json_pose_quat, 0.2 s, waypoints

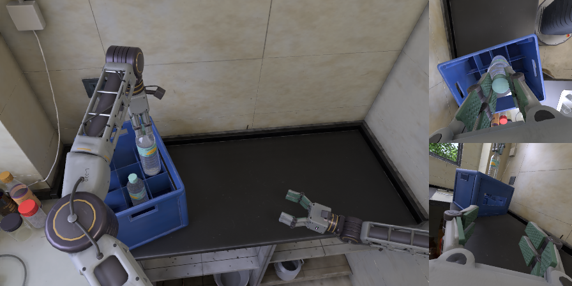R 550 -74 148, 51 86 1, 86 -51 -1, 88. L 708 399 450, 0 -1 -100, -95 -31 0, 27. Camera 55 265 1088, 66 -9 -75, -12 -99 1
{"right": {"position": [0.550, -0.074, 0.148], "rotation": [0.354, -0.612, -0.346, -0.617], "gripper": 0.088}, "left": {"position": [0.708, 0.399, 0.450], "rotation": [0.003, 0.810, -0.587, 0.001], "gripper": 0.027}}

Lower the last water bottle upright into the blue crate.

{"right": {"position": [0.549, -0.074, 0.148], "rotation": [0.353, -0.612, -0.346, -0.617]}, "left": {"position": [0.707, 0.399, 0.430], "rotation": [0.003, 0.809, -0.588, 0.002], "gripper": 0.001}}
